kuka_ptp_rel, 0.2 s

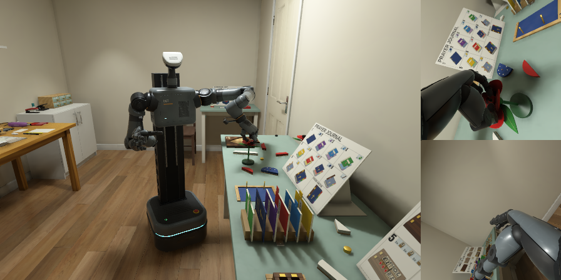R joints -18 13 -9 132 -32 -21 138, 533 -248 229, 81 56 17, 58 -82 -5, 96, tips 17 -13 122, 29 106 123, 6 107 125, -18 107 121. L joints 66 82 -62 111 -123 88 -116, 534 303 123, -15 25 -96, -91 -41 3, 6, tips 17 -30 108, 25 -59 108, 6 -45 67, -13 -41 60. Torso joints 561. Base. Camera 1555 -438 538, -86 41 -31, 43 90 1

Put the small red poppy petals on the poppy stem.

L: GRIP(3.2)
L: SET_thumb({thumb_x 0.2, thumb_y 3.0, thumb_z 1.4})
L: SET_index({index_x 0.0, index_y -2.9, index_z 1.8})
